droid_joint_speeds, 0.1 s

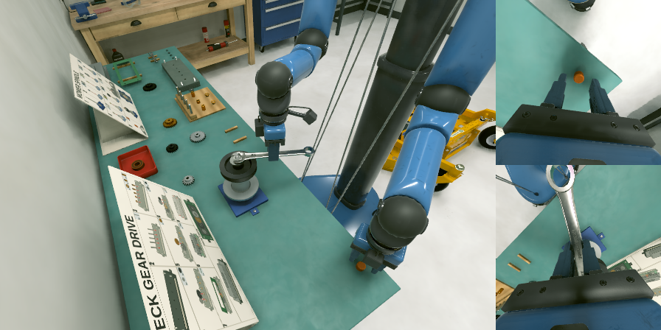R joints -35 17 89 0 -107 63, 454 47 186, 0 0 -100, 47 88 0, 19. L joints 27 0 86 0 -86 0, 396 374 45, 0 0 -100, -45 89 0, 43. Torso joints 845. Base. Camera 720 439 673, -28 -60 -75, -87 49 -7

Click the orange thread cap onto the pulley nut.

[-0.02, 0.05, -0.05, 0.00, -0.01, 0.31, 1.00, 0.00, 0.00, 0.01, 0.00, 0.00, 0.00, 0.54, 0.000, 0.000, 0.000, 0.00]
